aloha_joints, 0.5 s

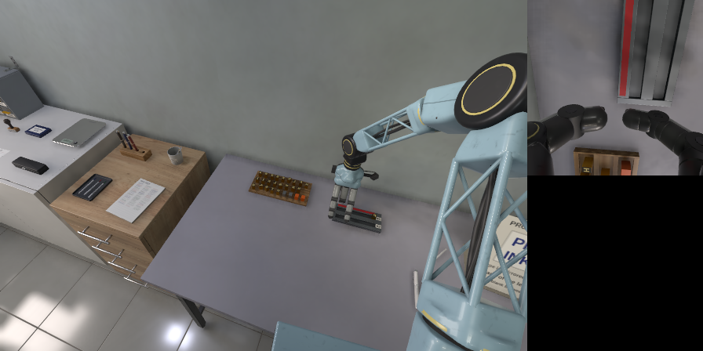R joints 11 48 26 100 -35 37 -141, 750 78 827, 5 -3 -100, -100 7 -5, 16, tips 0 -21 158, 30 123 159, 0 18 160, -30 124 157. Torso joints 493. Camera 18 223 1645, 67 17 -72, 25 -97 0
[0.199, 0.834, 0.445, 1.753, -0.616, 0.649, -2.465, 0.10, 0.000, -0.021, 0.158, 0.030, 0.123, 0.159, 0.000, 0.018, 0.160, -0.030, 0.124, 0.157, 0.493]

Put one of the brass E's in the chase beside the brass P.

[0.039, 0.924, 0.472, 1.565, -0.584, 0.768, -2.379, 0.10, 0.000, -0.021, 0.158, 0.030, 0.125, 0.157, 0.000, 0.018, 0.160, -0.030, 0.124, 0.158, 0.494]
